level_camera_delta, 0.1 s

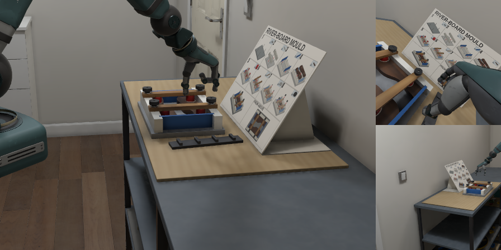R 41 388 1384, -4 98 18, 93 -3 37, 47, tips 15 5 125, 16 89 126, 6 44 74. Base. Camera 1405, 1 34 94, 100 -2 0

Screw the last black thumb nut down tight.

R479485455490493497499t500500500i500500500m500500499 B500500500
